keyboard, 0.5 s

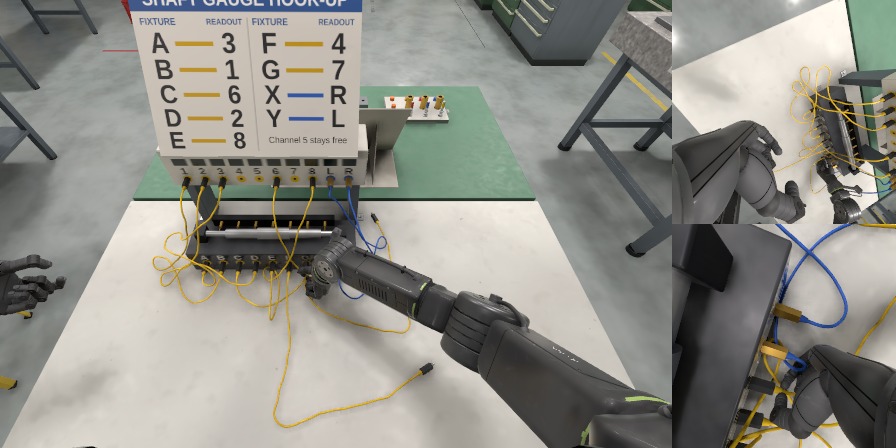R -82 720 376, -78 53 34, 48 85 -22, 1, tips 14 28 90, 16 46 90, 6 37 56, -8 35 49, -18 33 44. L -425 433 235, 92 21 33, 22 -97 -1, 23, tips 14 -15 91, 14 -64 92, 6 -37 62, -8 -34 55, -18 -33 50. Base. Head 0 53. Camera 752, 0 80 61, 100 0 0

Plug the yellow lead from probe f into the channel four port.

R> d26 r57 s45 i1 j1 z23 thumb 0 -4 0 index 0 6 0 middle 0 0 3 ring 0 -1 3 little -1 -1 2 L> d107 f5 w12 i3 e9 j16
